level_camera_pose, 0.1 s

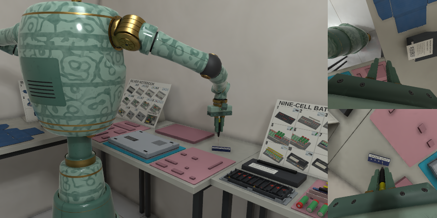R 274 400 1303, 1 100 -1, -96 1 -28, 14. L -585 307 1503, 0 100 1, -25 -1 97, 22. Base. Camera 506, 0 22 97, 100 -1 0
R569600576501600499404501472014 L354577626500600501475499597022 B500500500

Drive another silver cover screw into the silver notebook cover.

R569600576501600499404501472000
